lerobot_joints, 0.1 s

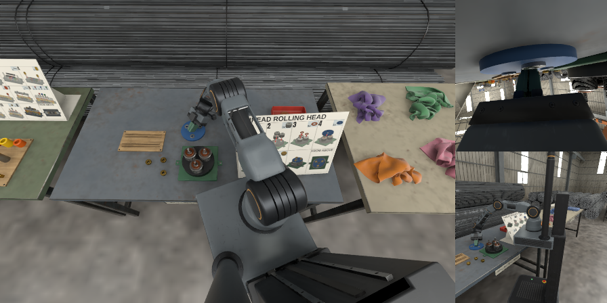R joints -1 77 63 45 69 40, 562 136 23, -29 65 -70, -92 -40 1, 1. Torso joints 572. Base. Head -20 63. Camera -1 145 800, 43 -16 -89, -34 -94 0
{"j1.pos": -1.4, "j2.pos": 77.3, "j3.pos": 62.7, "j4.pos": 44.8, "j5.pos": 68.7, "j6.pos": 40.0, "grip.pos": 1, "t1.pos": 572.0, "forward.pos": 0.0, "left.pos": 0.0, "turn_left.pos": 0.0, "pan.pos": -20.1, "tilt.pos": 62.7}

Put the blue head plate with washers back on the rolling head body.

{"j1.pos": -1.4, "j2.pos": 77.4, "j3.pos": 62.4, "j4.pos": 44.7, "j5.pos": 68.8, "j6.pos": 40.2, "grip.pos": 43, "t1.pos": 571.9, "forward.pos": -0.1, "left.pos": 0.0, "turn_left.pos": 0.0, "pan.pos": -20.0, "tilt.pos": 62.6}
